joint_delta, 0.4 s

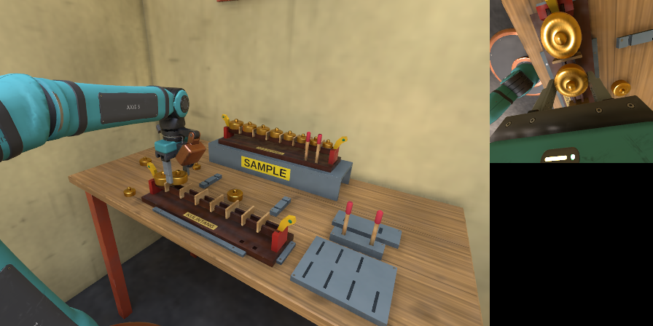R joints -42 -20 119 0 81 108, 350 262 112, 0 -1 -100, 91 41 0, 58. Base. Camera 147 -459 479, 48 78 -41, 85 -52 1

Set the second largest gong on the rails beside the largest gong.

R498500504500495502490
